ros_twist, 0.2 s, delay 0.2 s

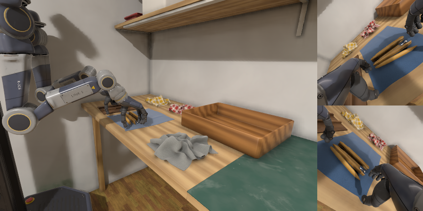R 455 -192 788, 2 1 -100, 98 22 2, 60, tips 15 9 124, 21 84 125, 4 84 126, -13 85 121, -28 87 109. L 421 17 789, 2 0 -100, -100 -7 -2, 61, tips 15 -9 124, 24 -85 125, 6 -85 125, -10 -41 66, -21 -39 60. Base. Camera 226 -893 1070, 44 86 -27, 89 -46 1

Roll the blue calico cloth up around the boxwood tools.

right_twist: {linear: {x: -0.002, y: -0.001, z: -0.029}, angular: {x: 0.00, y: 0.00, z: 0.00}}
right_gripper: {position: 0.060}
right_thumb: {thumb_x: 0.000, thumb_y: 0.000, thumb_z: 0.000}
right_index: {index_x: 0.000, index_y: 0.000, index_z: 0.000}
right_middle: {middle_x: 0.000, middle_y: 0.000, middle_z: 0.000}
right_ring: {ring_x: 0.000, ring_y: 0.000, ring_z: 0.000}
right_little: {little_x: 0.000, little_y: 0.000, little_z: 0.000}
left_twist: {linear: {x: 0.000, y: -0.002, z: -0.029}, angular: {x: 0.00, y: 0.00, z: 0.00}}
left_gripper: {position: 0.061}
left_thumb: {thumb_x: 0.000, thumb_y: 0.000, thumb_z: 0.000}
left_index: {index_x: 0.000, index_y: 0.000, index_z: 0.000}
left_middle: {middle_x: 0.000, middle_y: 0.000, middle_z: 0.000}
left_ring: {ring_x: 0.000, ring_y: 0.000, ring_z: 0.000}
left_little: {little_x: 0.000, little_y: 0.000, little_z: 0.000}
cmd_vel: {linear: {x: 0.000, y: 0.000}, angular: {z: 0.00}}
